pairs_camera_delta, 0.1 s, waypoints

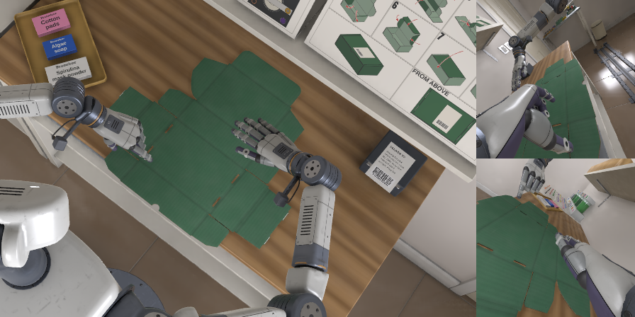R 58 2 1573, -24 17 96, -67 -74 -3, 30, tips 56 104 74, 27 144 97, 5 153 102, -17 144 98, -40 121 88. L -262 -15 1544, 13 41 90, -92 -28 26, 58, tips 15 3 125, 15 -96 126, 6 -43 74, -10 -40 67, -22 -39 60. Base. Camera 2385, 7 -34 -94

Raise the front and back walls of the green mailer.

R: position x=-7 y=+1 z=+53 rotation rx=+3.7 ry=-6.9 rz=-8.8 grip=-1 thumb thumb_x=+0 thumb_y=+0 thumb_z=+1 index index_x=+0 index_y=+0 index_z=-1 middle middle_x=+0 middle_y=+0 middle_z=+0 ring ring_x=+0 ring_y=+0 ring_z=+0 little little_x=+0 little_y=-1 little_z=+0 | L: position x=+30 y=+47 z=+0 rotation rx=+1.1 ry=-2.3 rz=-12.3 grip=-18 thumb thumb_x=+0 thumb_y=-12 thumb_z=-9 index index_x=+0 index_y=+14 index_z=-12 middle middle_x=+0 middle_y=+0 middle_z=+0 ring ring_x=-1 ring_y=+0 ring_z=+0 little little_x=+0 little_y=+0 little_z=+0
